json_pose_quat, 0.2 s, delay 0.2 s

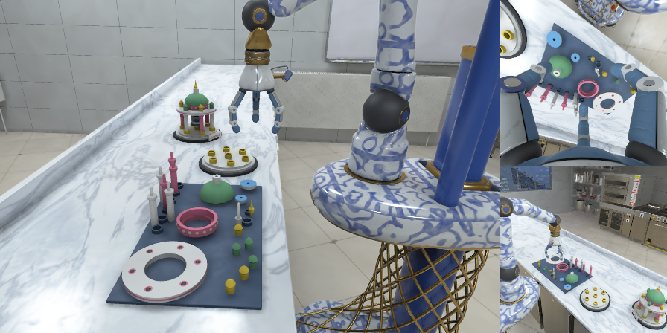R 388 22 253, -1 0 -100, -1 100 0, 95, tips 0 -59 147, 46 27 147, -46 27 147. Base. Camera 389 849 509, 1 -91 -41, -100 -2 2
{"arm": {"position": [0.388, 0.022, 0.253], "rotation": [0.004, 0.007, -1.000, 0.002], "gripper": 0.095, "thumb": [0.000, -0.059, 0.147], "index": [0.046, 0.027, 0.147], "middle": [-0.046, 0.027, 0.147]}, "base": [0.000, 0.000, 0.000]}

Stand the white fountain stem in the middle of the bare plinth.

{"arm": {"position": [0.415, 0.091, 0.186], "rotation": [0.000, 0.013, -1.000, 0.001], "gripper": 0.063, "thumb": [0.000, -0.046, 0.147], "index": [0.030, 0.017, 0.147], "middle": [-0.029, 0.017, 0.147]}}
